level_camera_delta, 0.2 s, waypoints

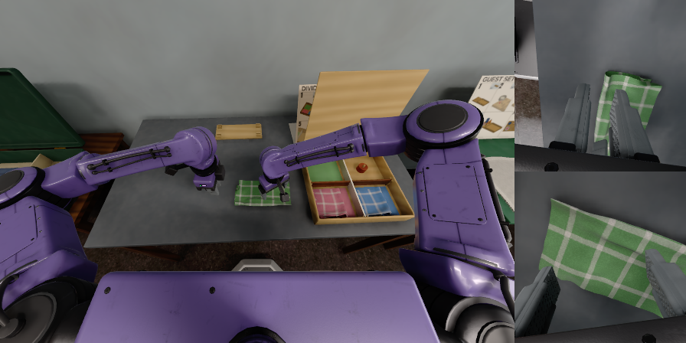R 66 614 305, 8 100 5, -86 9 -49, 84. L -139 507 260, 1 100 0, 5 0 100, 22. Base. Head 0 57. Camera 708, 0 84 54, 100 0 0

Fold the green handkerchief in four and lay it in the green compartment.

R478502521498541507507 L500500500500500500500 B500500500 E500500
